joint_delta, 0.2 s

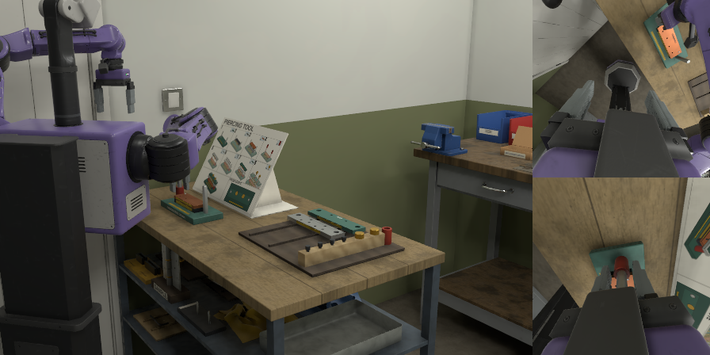R joints 98 0 61 42 -34 -93 18, 635 -38 65, -1 0 -100, 73 -68 -1, 40. L joints 151 20 54 86 1 -110 83, 461 90 361, 0 0 -100, 0 -100 0, 94. Torso joints 751. Base. Camera -1212 -799 621, 94 23 -26, 23 -97 -1

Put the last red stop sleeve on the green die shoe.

R544508528505530434530500 L501500500500501499501500 B500500500
